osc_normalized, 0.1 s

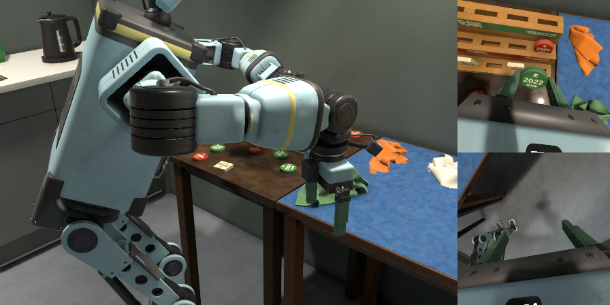R 336 -507 957, 0 0 -100, 0 -100 0, 110. L 561 86 897, 56 29 -78, 41 -91 -5, 53. Base. Camera -29 -1198 1442, 23 88 -42, 96 -27 -4

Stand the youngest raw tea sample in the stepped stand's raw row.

[0.000, 0.000, 0.000, 0.000, 0.000, 0.000, -1.00, 0.116, 0.046, 0.044, 0.056, -0.153, 0.025, 0.24, 0.000, 0.000, 0.000]
